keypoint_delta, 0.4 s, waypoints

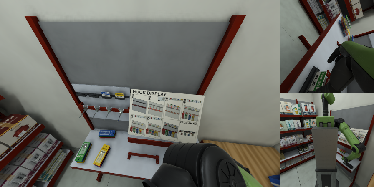R 196 850 156, 6 88 46, -99 1 11, 48, tips 15 3 125, 15 90 126, 6 43 74, -10 40 66. Base. Head -44 38. Camera 925, 0 62 79, 100 0 0

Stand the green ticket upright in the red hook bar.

R506539516505493511497492514t500500500i500500500m500500500r500500500 B500500500 E500500
